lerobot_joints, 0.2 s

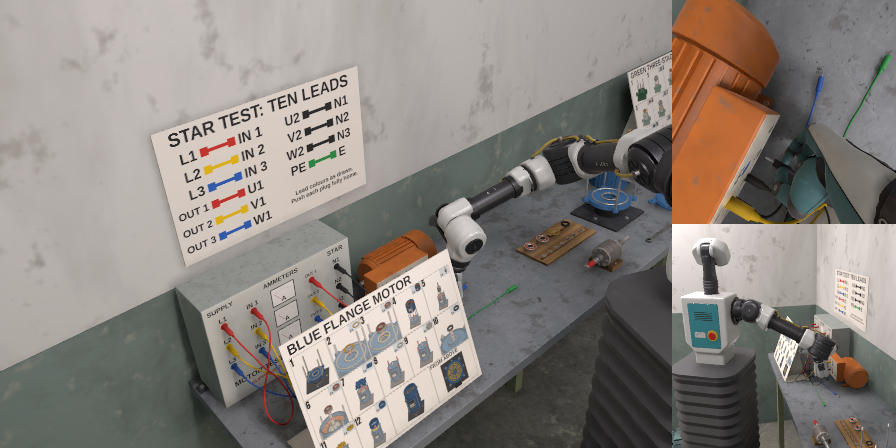R joints -18 66 96 -129 59 -5, 373 -468 49, 79 4 -62, -57 -33 -75, 0, tips 19 36 106, 19 55 108, 7 45 62, -10 44 55, -22 43 50. Torso joints 448. Base. Camera 763 639 1004, -15 -84 -52, -97 24 -9
{"j1.pos": -18.3, "j2.pos": 66.2, "j3.pos": 96.0, "j4.pos": -128.6, "j5.pos": 59.2, "j6.pos": -4.8, "grip.pos": 0, "thumb_x.pos": 19.4, "thumb_y.pos": 35.7, "thumb_z.pos": 106.0, "index_x.pos": 18.7, "index_y.pos": 54.8, "index_z.pos": 108.0, "middle_x.pos": 6.7, "middle_y.pos": 45.3, "middle_z.pos": 62.0, "ring_x.pos": -10.3, "ring_y.pos": 43.7, "ring_z.pos": 55.2, "little_x.pos": -22.2, "little_y.pos": 42.6, "little_z.pos": 50.1, "t1.pos": 448.2, "forward.pos": 0.0, "left.pos": 0.0, "turn_left.pos": 0.0}

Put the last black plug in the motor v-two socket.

{"j1.pos": -17.3, "j2.pos": 65.6, "j3.pos": 95.7, "j4.pos": -129.7, "j5.pos": 60.4, "j6.pos": -5.2, "grip.pos": 0, "thumb_x.pos": 20.3, "thumb_y.pos": 44.0, "thumb_z.pos": 101.8, "index_x.pos": 20.0, "index_y.pos": 46.9, "index_z.pos": 103.8, "middle_x.pos": 6.6, "middle_y.pos": 44.6, "middle_z.pos": 62.4, "ring_x.pos": -10.4, "ring_y.pos": 43.9, "ring_z.pos": 55.0, "little_x.pos": -21.8, "little_y.pos": 42.6, "little_z.pos": 50.0, "t1.pos": 448.2, "forward.pos": 0.0, "left.pos": -0.1, "turn_left.pos": 0.0}
